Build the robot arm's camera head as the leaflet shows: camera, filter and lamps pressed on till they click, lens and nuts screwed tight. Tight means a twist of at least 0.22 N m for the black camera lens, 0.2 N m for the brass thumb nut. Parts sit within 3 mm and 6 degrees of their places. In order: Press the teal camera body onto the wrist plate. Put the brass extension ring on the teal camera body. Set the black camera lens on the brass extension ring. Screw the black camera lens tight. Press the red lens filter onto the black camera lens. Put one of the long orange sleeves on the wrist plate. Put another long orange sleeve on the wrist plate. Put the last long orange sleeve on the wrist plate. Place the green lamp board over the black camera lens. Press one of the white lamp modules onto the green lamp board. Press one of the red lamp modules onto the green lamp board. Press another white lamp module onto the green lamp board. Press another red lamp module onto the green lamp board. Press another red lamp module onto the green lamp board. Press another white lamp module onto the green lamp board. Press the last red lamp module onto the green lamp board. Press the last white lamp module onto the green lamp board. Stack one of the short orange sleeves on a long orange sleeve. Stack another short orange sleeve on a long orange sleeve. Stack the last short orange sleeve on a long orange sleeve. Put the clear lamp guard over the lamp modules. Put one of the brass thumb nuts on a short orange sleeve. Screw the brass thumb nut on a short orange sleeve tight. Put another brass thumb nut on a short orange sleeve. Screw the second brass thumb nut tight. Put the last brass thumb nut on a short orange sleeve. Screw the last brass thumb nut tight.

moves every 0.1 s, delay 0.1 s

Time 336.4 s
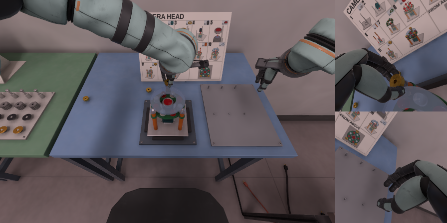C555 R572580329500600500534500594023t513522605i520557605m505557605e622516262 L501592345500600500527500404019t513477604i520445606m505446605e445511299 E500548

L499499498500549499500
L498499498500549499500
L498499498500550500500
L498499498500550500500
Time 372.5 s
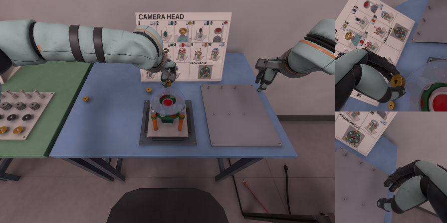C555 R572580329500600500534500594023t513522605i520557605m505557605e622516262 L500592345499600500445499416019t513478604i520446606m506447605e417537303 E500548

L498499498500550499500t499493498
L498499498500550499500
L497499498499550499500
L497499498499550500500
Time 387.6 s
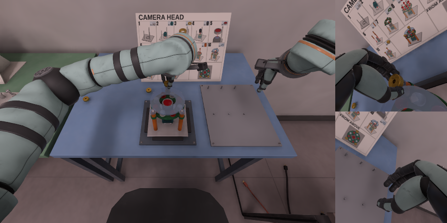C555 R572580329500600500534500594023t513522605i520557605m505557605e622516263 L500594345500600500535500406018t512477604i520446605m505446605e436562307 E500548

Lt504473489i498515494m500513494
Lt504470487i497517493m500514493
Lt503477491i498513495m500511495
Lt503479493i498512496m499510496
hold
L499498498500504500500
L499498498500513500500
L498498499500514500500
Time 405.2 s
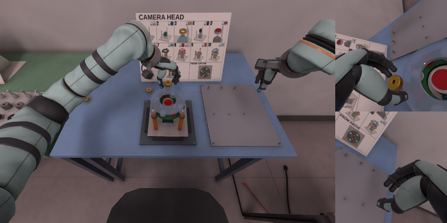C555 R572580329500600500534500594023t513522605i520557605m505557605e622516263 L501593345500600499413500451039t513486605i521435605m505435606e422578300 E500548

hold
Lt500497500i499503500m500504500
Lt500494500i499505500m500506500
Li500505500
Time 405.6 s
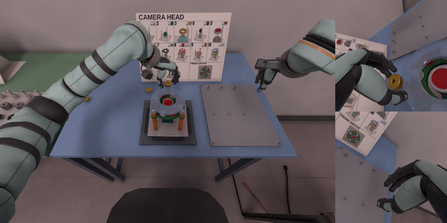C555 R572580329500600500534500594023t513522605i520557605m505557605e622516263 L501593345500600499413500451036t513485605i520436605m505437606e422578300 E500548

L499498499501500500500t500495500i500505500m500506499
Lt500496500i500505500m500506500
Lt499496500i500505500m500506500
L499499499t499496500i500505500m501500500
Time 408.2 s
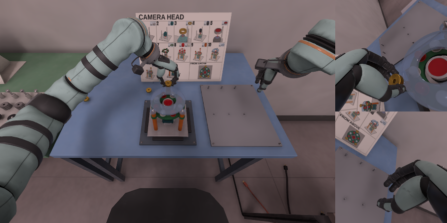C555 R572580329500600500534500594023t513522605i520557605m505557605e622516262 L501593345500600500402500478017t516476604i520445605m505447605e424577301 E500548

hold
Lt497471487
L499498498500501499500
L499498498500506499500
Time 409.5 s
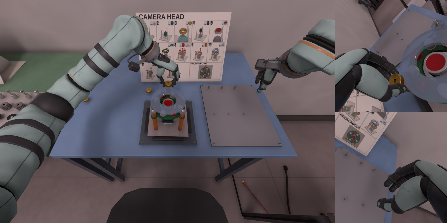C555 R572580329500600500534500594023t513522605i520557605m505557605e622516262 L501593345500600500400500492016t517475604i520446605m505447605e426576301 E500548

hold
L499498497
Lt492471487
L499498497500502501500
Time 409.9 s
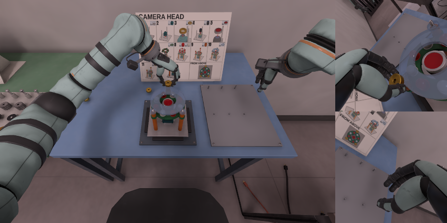C555 R572580329500600500534500594023t513522605i520557605m505557605e622516262 L501593345500600500400500498016t517476604i520446605m505447605e427577301 E500548

L499498497500506501500
L499498497500510500500
L499498497500508500500
hold
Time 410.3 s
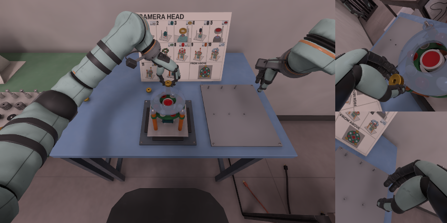C555 R572580329500600500534500594023t513522605i520557605m505557605e622516262 L501593345500600500400500507017t515476604i520446605m505447605e429576302 E500548

Lt493471487i498515495
hold
L499499497500502500500
L499499498500507500500
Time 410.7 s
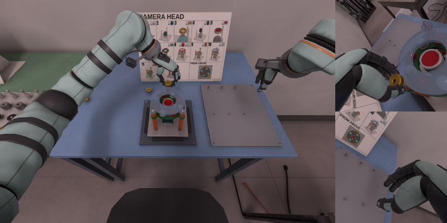C555 R572580329500600500534500594023t513522605i520557605m505557605e622516262 L501593345500600500400500508017t514476604i521446605m505447606e429575302 E500548

L499498497500511500500
L499498497500508500500
hold
hold
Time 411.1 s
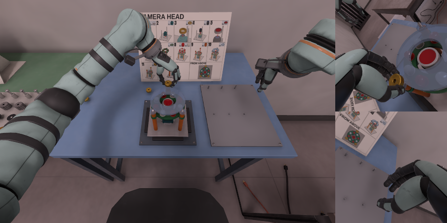C555 R572580329500600500534500594023t513522605i520557605m505557605e622516262 L501593345500600500402500518017t514476604i521446605m505447605e431574303 E500548

Lt498478491i498511496m500510495
Lt498492498i499504499m500504499
Lt500501500i500499500m500499500
Lt499501500i500499500m500499500
Lt499501500i500498500m500498500
Lt499501500i500497500m500498500
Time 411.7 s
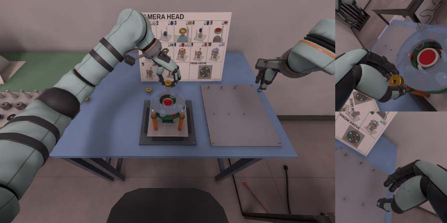C555 R572580329500600500534500594023t513522605i520557605m505557605e622516262 L501593344500600500402500519021t515479605i521445605m505445606e431574303 E500548

Lt499505500i500494500m500495500
L499499500t499509500i500491500m500490499
Lt499507500i500494500m500492499
Lt499504500m500496500
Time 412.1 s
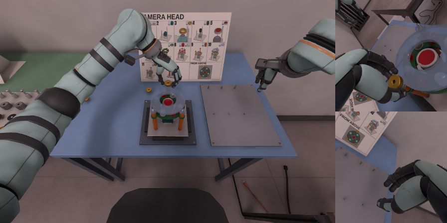C555 R572580329500600500534500594023t513522605i520557605m505557605e622516262 L501593345500600500402500519031t513483605i521439605m505439606e431574303 E500548

Lt500501500i499499500
hold
hold
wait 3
L499486498
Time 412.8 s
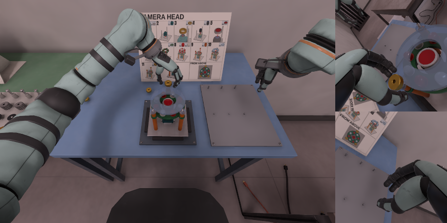C555 R572580329500600500534500594023t513522605i520557605m505557605e622516262 L501593345500600500402500519039t513487605i520436605m505435606e431574303 E500548

L496476499500499500500
L484481501500493500500
L473491502500487500500
L465499502500483499500
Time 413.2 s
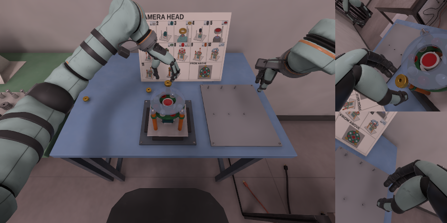C555 R572580329500600500534500594023t513522605i520557605m505557605e621516262 L496587345500600500401500511039t513487605i520436605m505435606e428571304 E500548

L462504503500482499500
L463506504500482500500e471511486
L464507504500482500500e474511485
L464508503500482500500
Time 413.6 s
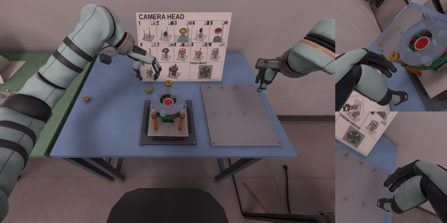C555 R572580329500600500534500594023t513522605i520557605m505557605e622516262 L481589347500600500401500484039t513487605i520436605m505435606e414574298 E500548

L464509503500482501500
L464511503500482501500
L465512503500481500500
L466512503500481500500
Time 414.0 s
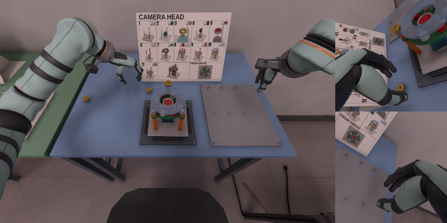C555 R572580329500600500534500594023t513522605i520557605m505557605e622516263 L465594349500600501410500457039t513487605i520436605m505435606e402578290 E500548

L466513504500482500500e484509482
L466514504500482500500e485510482
L466514503500482500500e486507482
L466514503500482500500e487506482
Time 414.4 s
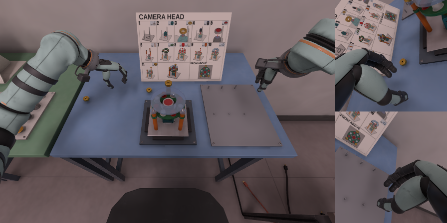C555 R572580329500600500534500594023t513522605i520557605m505557605e622516263 L450600351500600500426500433039t513487605i520436605m505435606e393581281 E500548

L465514503500481501500e488505483
L466514503500481501500
L467513503500482500500
L466513503500482500500
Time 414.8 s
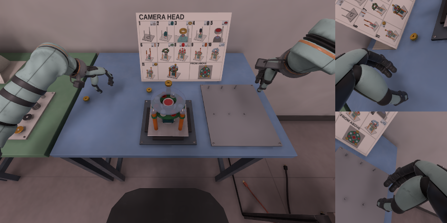C555 R572580329500600500534500594023t513522605i520557605m505557605e622516263 L435607353500600500448500415039t513487605i520436605m505435606e387584273 E500548

L466514503500482501500
L467514503500482501500
L466514503501481501500
L466513503501481500500
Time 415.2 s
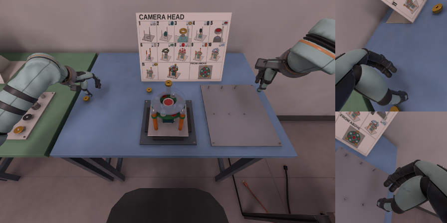C555 R572580329500600500534500594023t513522605i520557605m505557605e622516263 L420614354500600500473500404039t513487605i520436605m505435606e384585267 E500548

L468513503500482500500e500507493
L474511502500485501500
L481508501500489501500
L490503500
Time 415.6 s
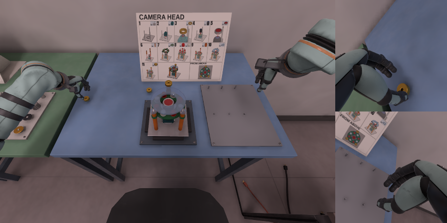C555 R572580329500600500534500594023t513522605i520557605m505557605e622516263 L407620356500600500498500400039t513487605i520436605m505435606e383587263 E500548

L497499500
hold
hold
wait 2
L502498499
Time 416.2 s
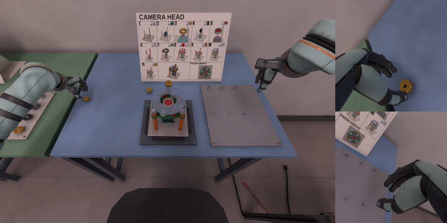C555 R572580329500600500534500594023t513522605i520557605m505557605e622516263 L405620356500600500500500400039t513487605i520436605m505435606e383587263 E500548

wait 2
L501499499
hold
L500498499500499500500
L499503499
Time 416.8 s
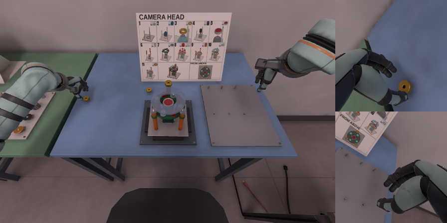C555 R572580329500600500534500594023t513522605i520557605m505557605e622516263 L405620356500600500500500400039t513487605i520436605m505435606e383588263 E500548

L499512500
L499517500501499500500
L499516499
L500511499500500500500
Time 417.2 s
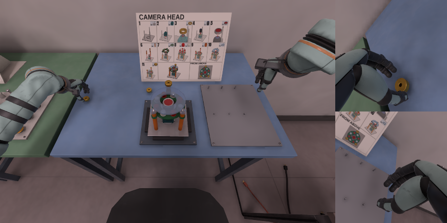C555 R572580329500600500534500594023t513522605i520557605m505557605e622516263 L405625356500600500502500400039t513487605i520436605m505435606e384590263 E500548

L500504499
hold
hold
Lt500496500i500503500m500504500
Lt500494500i500505500m500506500
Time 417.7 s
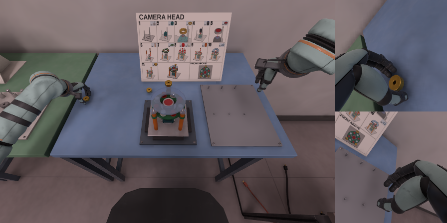C555 R572580329500600500534500594023t513522605i520557605m505557605e622516263 L405629356500600500502500400039t513487605i520436605m505435606e385591262 E500548

Lm500506500
Lt500495500i500505500m500506500
Lt500495500i500505500m500506500
Lt500495500i500505500m500506500
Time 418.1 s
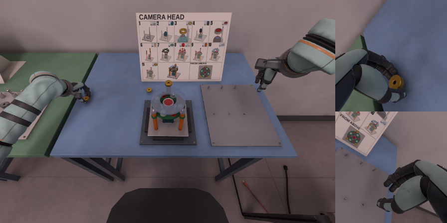C555 R572580329500600500534500594023t513522605i520557605m505557605e622516263 L405629356500600500502500400027t513481605i520441605m505442606e385591262 E500548

Lt500495500i500505500m500506499
Lt499500500i500505500m500501499
Li500505500
Lt500494499i500501500m500504499
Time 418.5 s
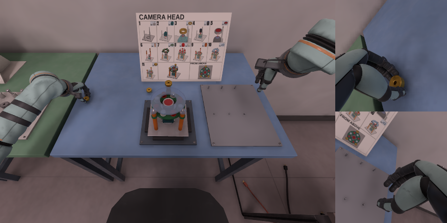C555 R572580329500600500534500594023t513522605i520557605m505557605e622516263 L405629356500600500502500400021t513479605i520446606m505445606e385591262 E500548

Lt501488497i500501499m500506498
Lt501487497i500502498
Li499504498m500506498
Lt501490498
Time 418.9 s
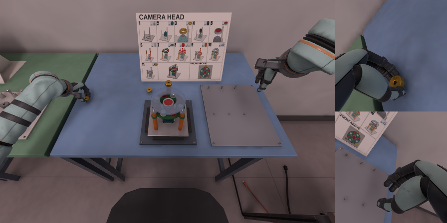C555 R572580329500600500534500594023t513522605i520557605m505557605e622516263 L405629356500600500502500400019t513478605i520446605m505446606e385591262 E500548

Li499504499m500507498
Lt501489498
Lt501489497
L500497499
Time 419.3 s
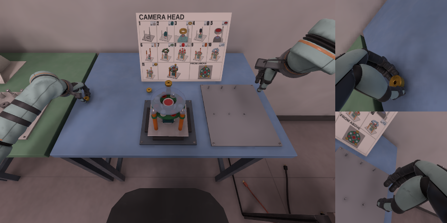C555 R572580329500600500534500594023t513522605i520557605m505557605e622516263 L405629356500600500502500400019t513478605i520447605m505446606e385591262 E500548

L500490499t501488497i499505499
L501480499
L503467497
L507459495
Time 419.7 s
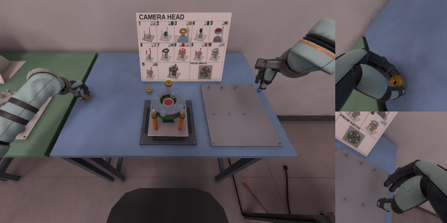C555 R572580329500600500534500594023t513522605i520557605m505557605e622516263 L405625356500600500502500400019t513478605i520446605m506446606e384589263 E500548

L521463489500497500500t501488497m499508497
L536472482500493500500t501487497
L543479479500492500500
L545483478500492499500
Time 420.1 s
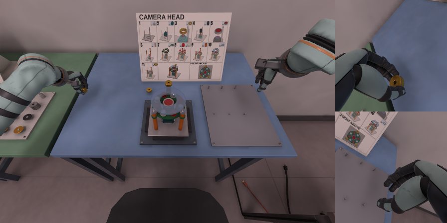C555 R572580329500600500534500594023t513522605i520557605m505557605e622516263 L414610352499600501507501400019t514478605i520447605m505446606e382584264 E500548

L546484478499492499500
L546484477499492500500e515499523
L546484477499492500500
L547484477499492500500
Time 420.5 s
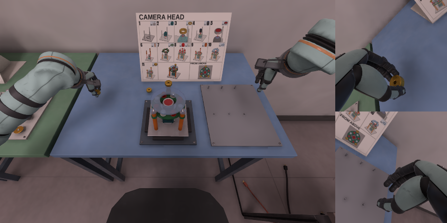C555 R572580329500600500534500594023t513522605i520557605m505557605e622516263 L433603343500600501519501402019t514477605i520446605m505446606e385583271 E500548

L547483477500492500500
L546483478500492499500
L547483478499493499500e524454539
L547483477499493500500t499487497e527435539
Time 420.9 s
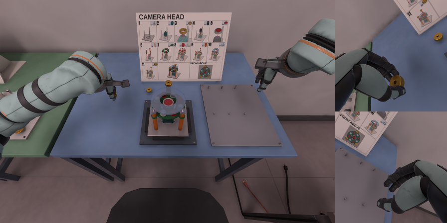C555 R572580329500600500534500594023t513522605i520557605m505557605e622516263 L454597333500600501531501405018t514477605i520446605m505446606e394575285 E500548

L545484476499492500500e536428535
L545483476499492499500e545428528
L545483477499492499500e554420518
L543484478499492500500e563404502
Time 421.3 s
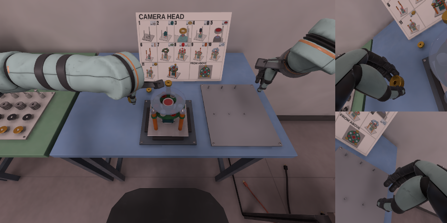C555 R572580329500600500534500594023t513522605i520557605m505557605e622516263 L474590324500600501542501409019t513477605i520447605m505446606e409545300 E500548

L532491482499494500500e556421491
L521499488499496499500e542452488
L510501494499498499500e525477492
hold
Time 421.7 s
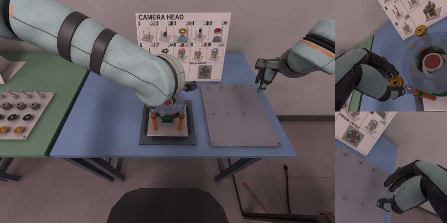C555 R572580329500600500534500594023t513522605i520557605m505557605e621516263 L488588317499600500550501413019t513477605i520447605m505446606e432513299 E500548

hold
hold
hold
hold
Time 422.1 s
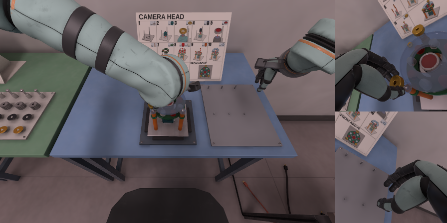C555 R572580329500600500534500594023t513522605i520557605m505557605e622516263 L489588317500600500550500414019t513477605i520447605m505446606e435511298 E500548

hold
L498499498
hold
hold
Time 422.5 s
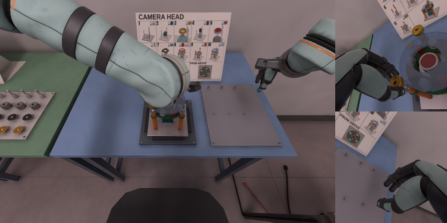C555 R572580329500600500534500594023t513522605i520557605m505557605e621516263 L489588316500600500550500414019t513477605i520447605m505446606e435511298 E500548

hold
hold
L500501499
L499504499501500500500e505499500
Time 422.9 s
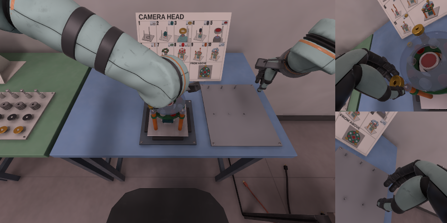C555 R572580329500600500534500594023t513522605i520557605m505557605e622516263 L489588316500600500550500414019t513477605i520447605m505446606e435511298 E500548

L499506499e506499500
L499505499e505499500
hold
hold
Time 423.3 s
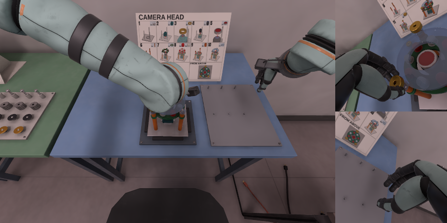C555 R572580329500600500534500594023t513522605i520557605m505557605e622517263 L489591317500600501550501414019t513477605i520447605m505446606e437510298 E500548

hold
hold
hold
L499499499
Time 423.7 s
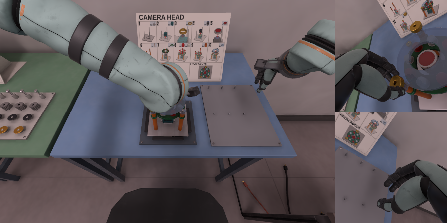C555 R572580329500600500534500594023t513522605i520557605m505557605e622516263 L489592317500600501550501414019t513477605i520447605m505446606e437510298 E500548

hold
L498499499
hold
hold
L498499500
